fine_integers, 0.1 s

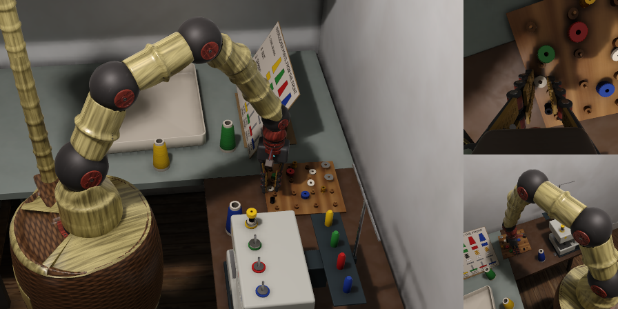R 604 44 28, -1 0 -100, 80 -59 -1, 21. Base. Camera -168 -1185 1521, 33 65 -69, 89 -46 0
60416,4413,2831,-28001,-14148,119,2128,0,0,0

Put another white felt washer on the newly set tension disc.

60442,4418,3473,-27987,-14139,100,1931,9,3,1
